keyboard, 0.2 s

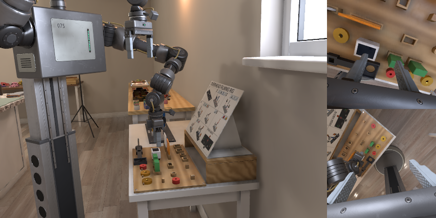R -86 4 1047, 0 100 0, -54 0 -84, 110. L -47 411 1233, 0 100 1, 22 1 -98, 56. Base. Camera 512, -1 20 98, 100 4 0

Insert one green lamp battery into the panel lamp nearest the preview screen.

L> a5 f13 s28 e3
